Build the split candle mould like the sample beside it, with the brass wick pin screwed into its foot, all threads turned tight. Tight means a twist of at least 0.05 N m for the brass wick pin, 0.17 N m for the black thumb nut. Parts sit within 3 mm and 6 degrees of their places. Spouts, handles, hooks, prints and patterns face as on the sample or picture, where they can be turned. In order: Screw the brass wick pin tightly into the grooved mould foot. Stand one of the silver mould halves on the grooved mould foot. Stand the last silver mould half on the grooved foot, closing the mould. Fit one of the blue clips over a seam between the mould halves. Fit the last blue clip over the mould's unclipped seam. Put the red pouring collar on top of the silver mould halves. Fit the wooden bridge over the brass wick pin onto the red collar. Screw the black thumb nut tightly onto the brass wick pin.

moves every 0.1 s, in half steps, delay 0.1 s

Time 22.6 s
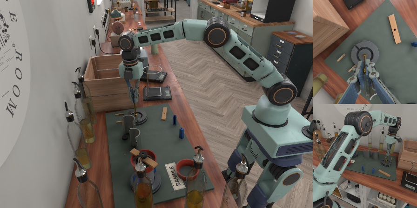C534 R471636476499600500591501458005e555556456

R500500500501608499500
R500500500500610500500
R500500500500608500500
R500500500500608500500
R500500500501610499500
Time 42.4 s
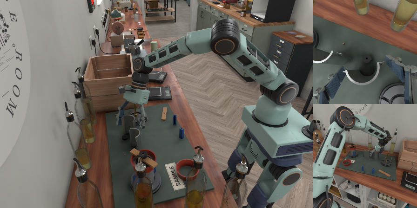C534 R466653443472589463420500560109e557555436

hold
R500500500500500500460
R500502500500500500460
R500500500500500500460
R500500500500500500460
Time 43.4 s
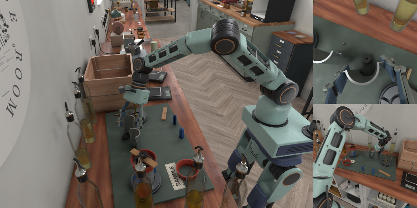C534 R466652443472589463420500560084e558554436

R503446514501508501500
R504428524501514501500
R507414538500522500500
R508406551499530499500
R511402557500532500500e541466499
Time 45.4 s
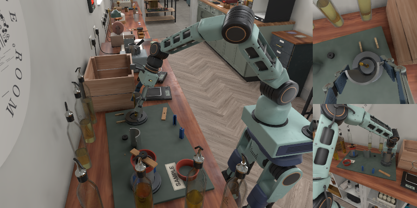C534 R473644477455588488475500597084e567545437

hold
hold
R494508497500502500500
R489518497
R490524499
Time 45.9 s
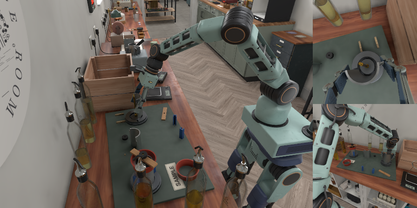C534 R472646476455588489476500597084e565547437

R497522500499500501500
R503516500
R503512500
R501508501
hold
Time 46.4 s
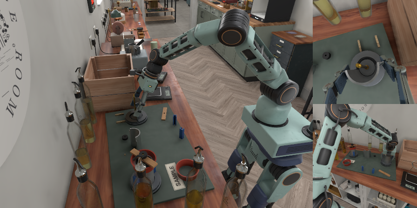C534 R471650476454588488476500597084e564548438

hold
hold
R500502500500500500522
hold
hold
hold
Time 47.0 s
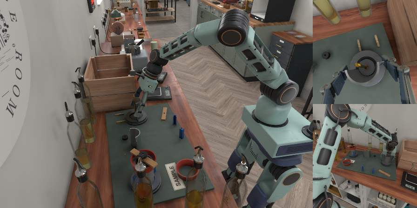C534 R471650477454588488476500597107e564548438

hold
hold
R500496500
R506486500
R511472503
R520454506
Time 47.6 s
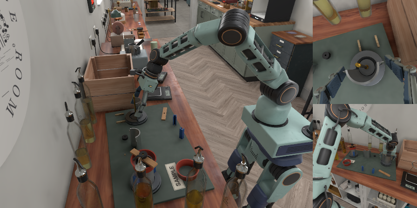C534 R472648477454588488476500597107e566546438

R524440504
R524430490501498496500
R520424472503496492500
R509422446503494486500
R500428424506492480500
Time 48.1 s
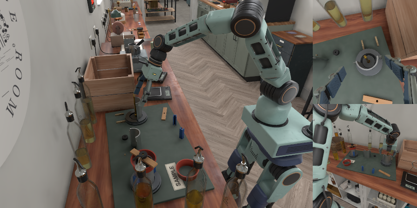C534 R478631473457590488474500597107e576539434

R496462402509490477500e496516448
R493500388509488475500
R495526384510486473500
R495534390509486475500
R496534394509488477500
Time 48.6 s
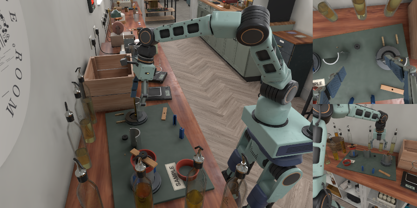C534 R477626446479597492464500593107e571547420

R496532402510490479500
R497528418507490482500
R499524434506492486500
R499516456504496490500
R499508470501498493500
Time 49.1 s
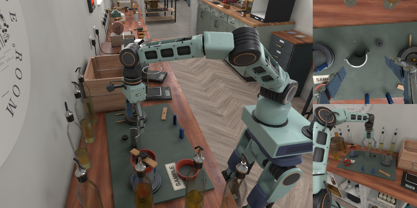C534 R476634424496600499456499590107e564558412

R500504486500498497500
hold
hold
hold
R499512499
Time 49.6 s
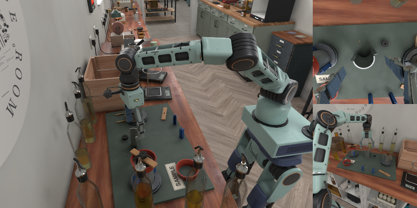C534 R476634421498600500455499589107e563559412

R499524499
R500540500499500499500
R500550500
R500552503
R500544500500498500500
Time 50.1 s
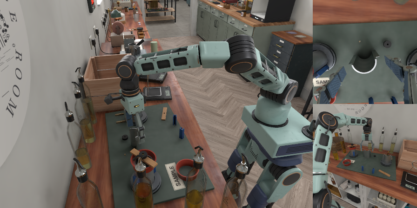C534 R476643421499600499455500589107e562562410

R500534500
R500524500e497510492
R500512500e500506492
hold
hold
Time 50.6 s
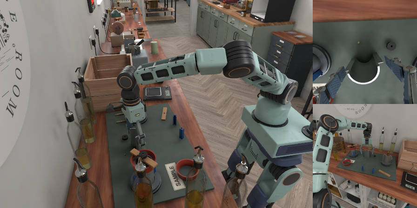C534 R476650421499600499455500589107e561564409

hold
R500500500500500500460
R500500500500500500460
R500500500500500500460
R500500500500500500460
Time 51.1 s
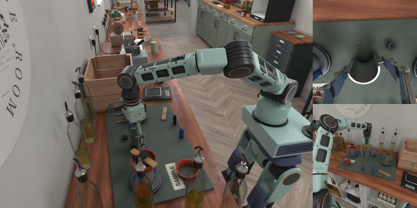C534 R476650421499600499455500589085e561564409

R500500500500500500490
R500500500500500500490
R500492500500500500490
R500478503500498500500
R499462510500488500500
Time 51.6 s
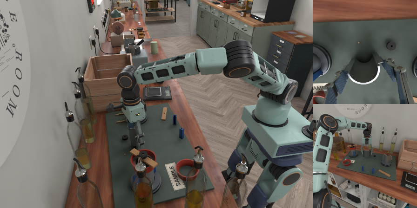C534 R476648421499600499454500589084e561563409

R497450520500470500500
R494448528500454500500
R491452537500444500500
R491456542501438499500
R490458544501434499500
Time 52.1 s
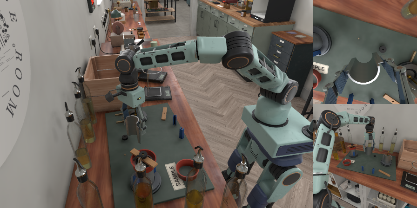C534 R474634431499600500417499556084e561558417

R491458542500434500500
R491458542501434501500
R490456541501436501500
R490456541503434500500
R491460542503436500500
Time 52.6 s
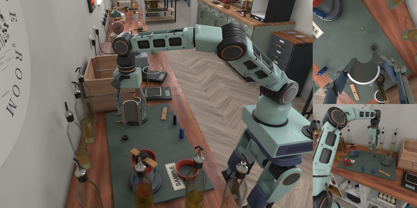C534 R472624441498600501400498504084e559555427

R491458542501434501500
R491456540501434501500
R493456541501436501500
R490458541501436501500
R491458542500434500500
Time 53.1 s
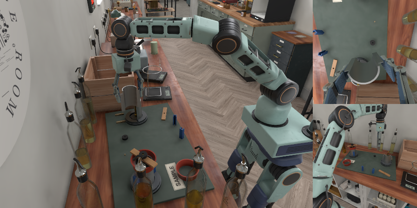C534 R470612452496600502416498446084e558554437

R491458542500434500500
R490458541501434501500
R490458541501434501500
R491462540501436501500
R491474542503434503500
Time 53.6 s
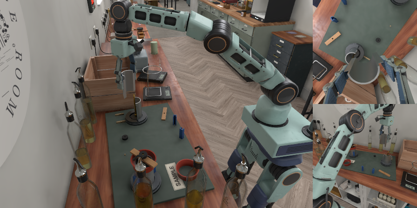C534 R467600464494600501470499405084e553559449

R491490542504436504500
R491516540504436501500
R490548538503436497500
R491580531501450493500
R496604521501470493500e494506489
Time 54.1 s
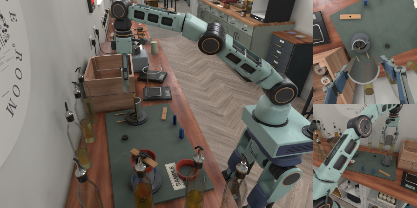C534 R465609473495600500519501402084e550562455

R499612507501488496500e500498477
R500604500501496499500e501498479
R501592499e496500484
R500578500499500499500
R500558500
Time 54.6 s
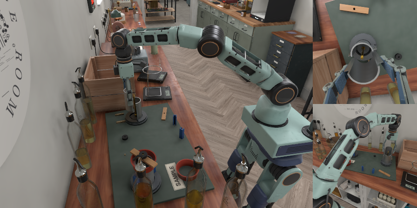C534 R464638474499600500526500403084e549564451

R500542500
R501522499
R501508499
hold
hold
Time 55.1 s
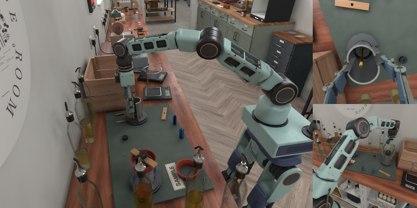C534 R465642474498600500526500403084e549564451

hold
R507500501
R514504506501500499500
R517508506
R514512503
R508514503
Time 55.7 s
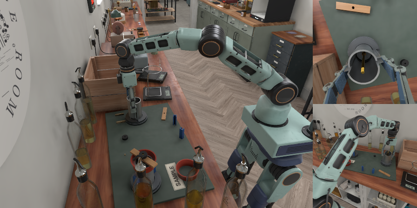C534 R468644475499600500526501403084e551562450

R503516503
R500516500
R499514499
R499508499
R500504500
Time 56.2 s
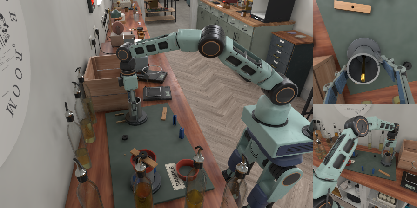C534 R468647475499600501526501403084e550562450

hold
hold
R500502500500500500521
hold
hold
hold
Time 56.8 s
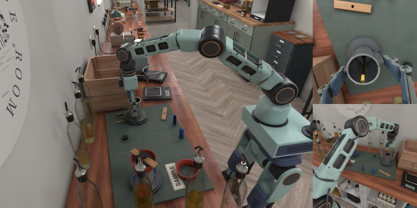C534 R468648475499600501526501403106e550562450

hold
hold
R500492500
R500476500
R500458500
R500442500500502500500
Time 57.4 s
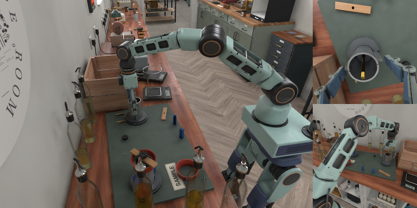C534 R468643475499600500526501403106e551561450

R509436494500512500500
R523440486500528500500
R535458476501544499500
R543480469501558499500
R548500466499564499500
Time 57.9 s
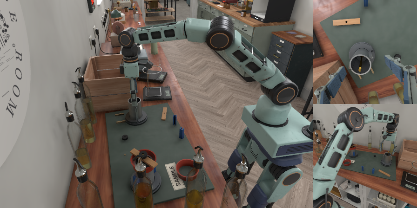C534 R475631471499600501494501400106e558553445

R551508466499564499500
R551510466500566500500e540468458
R550510465501566499500
R550510465501566499500
R551512466500566500500
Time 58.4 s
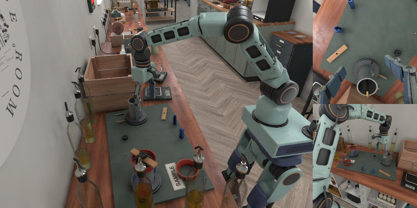C534 R488633462499600500437500422106e569544435

R551512466500564500500
R550510468499564499500
R548510466499566499500
R548512466500566500500
R550512465501564499500
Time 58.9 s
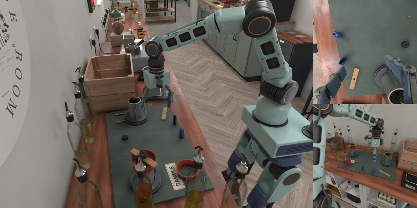C534 R502637453499600499404499473106e581538429

R552510465500564497500
R551510466499566499500e540488475
R550512468500566500500e541488476
R548512466501562499500
R545510469500558497500
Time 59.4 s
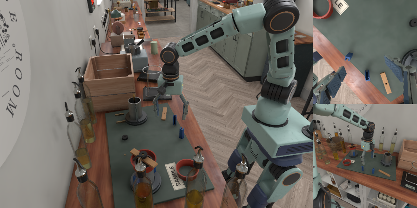C534 R516640443500600499406500533106e592534423

R538508473500552500500
R533506476500546500500
R527506482500534500500
R517504489499522499500
R510502493499512499500
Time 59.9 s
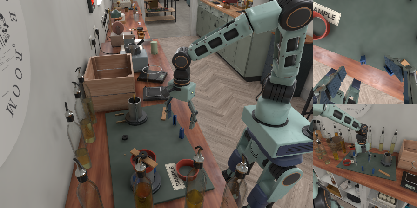C534 R524642438500600498425501566106e599532421

hold
hold
hold
R500514500500500500460
R501528501500500500460
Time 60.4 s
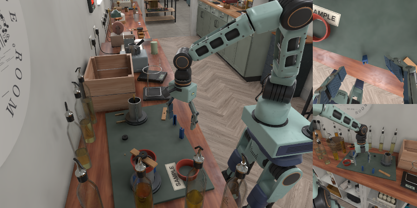C534 R525644437500600498426501567105e599532421

R501542501500502500460
R501548501501502501460
R500542500501500501460
R500528500
R500514500
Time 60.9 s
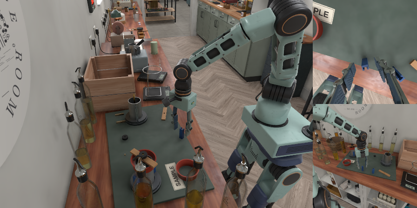C534 R525654437500600499426500567043e594535417

hold
hold
hold
R500500500500500500460
R500500500500500500460
R500500500500500500460
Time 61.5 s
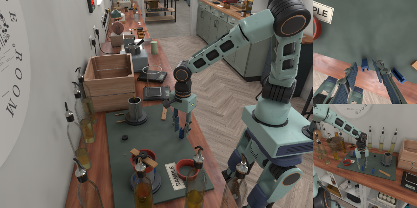C534 R525655437499600499426500567031e594535417

R500500500500500500464
hold
hold
hold
hold
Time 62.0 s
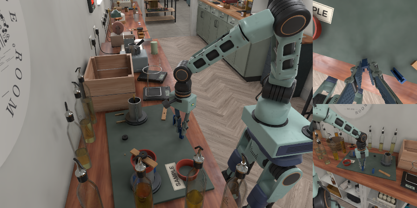C534 R525655437499600499426500567016e594535417

R499492501
R497476500
R484460507499492499500
R462450521499478499500
R439446535500466500500
R419446546500456500500
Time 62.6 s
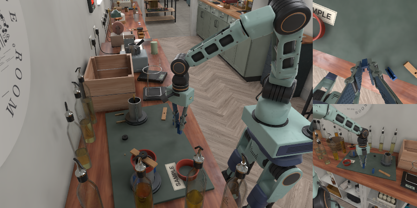C534 R517644442500600499417501556016e592535421

R411448552500450500500
R409450553500450500500
R408448552500450503500
R408448552500448503500
R411450552499450501500
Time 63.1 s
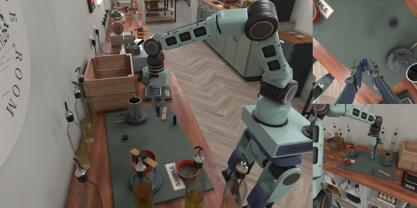C534 R495630454500600499401500516016e573543428

R414452549499452501500
R425462544500458503500
R439478535500466503500
R457498522500476503500
R479516510
